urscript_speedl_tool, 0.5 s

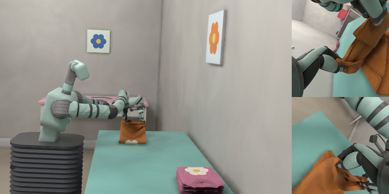R -136 531 2380, 7 96 -29, 10 28 95, 0, tips 11 32 105, 18 44 105, 3 45 106. L 1 529 2384, 28 91 -32, -1 33 94, 1, tips 13 -30 106, 17 -44 106, 7 -43 107. Base. Camera 656, 1 14 99, 100 -4 0

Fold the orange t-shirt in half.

speedl(in_tool([0.012, 0.065, 0.073, 0.08, -0.01, 0.01]), a=5) # right
rq_move(255) # right
set_thumb([0.000, 0.000, 0.000]) # right
set_index([0.000, 0.000, 0.000]) # right
set_middle([-0.001, -0.002, -0.001]) # right
speedl(in_tool([0.023, 0.071, 0.071, 0.07, 0.01, -0.01]), a=5) # left
rq_move(255) # left
set_thumb([0.000, 0.000, 0.000]) # left
set_index([0.000, 0.000, 0.000]) # left
set_middle([0.000, 0.000, 0.000]) # left
set_base([0.000, 0.000, 0.000])
